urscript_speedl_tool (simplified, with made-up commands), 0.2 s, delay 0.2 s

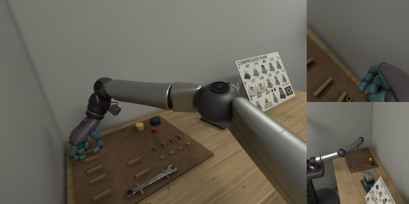R -247 351 391, 0 100 0, -74 0 -67, 12, tips 18 28 106, 17 66 108, 6 44 74, -10 40 66, -21 39 60. Base. Camera 417, -3 40 92, 100 9 0

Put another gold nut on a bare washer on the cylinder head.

speedl(in_tool([-0.019, 0.031, 0.070, 0.01, 0.03, -0.58]), a=5)
rq_move(221)
set_thumb([0.000, 0.000, 0.000])
set_index([0.000, 0.000, 0.000])
set_middle([0.000, 0.000, 0.000])
set_ring([0.000, 0.000, 0.000])
set_little([0.000, 0.000, 0.000])
set_base([0.000, 0.000, 0.00])
